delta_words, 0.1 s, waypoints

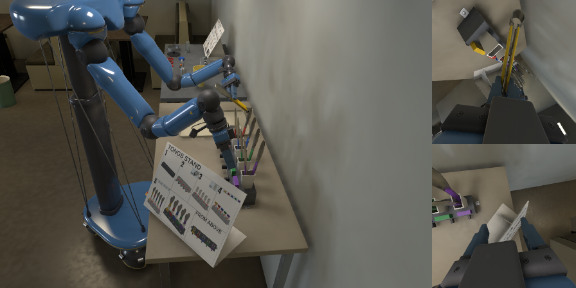R 73 661 829, 36 91 -22, 6 -26 -96, 71. L 115 719 1417, 11 55 -83, 67 -65 -35, 15. Base. Camera 992, 2 58 81, 100 -4 0

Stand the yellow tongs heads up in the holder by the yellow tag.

R right 0 tipaway 0 L right 4 up 12 near 19 tipnear 6 ccw 6 tipleft 10 close 7 B500499500
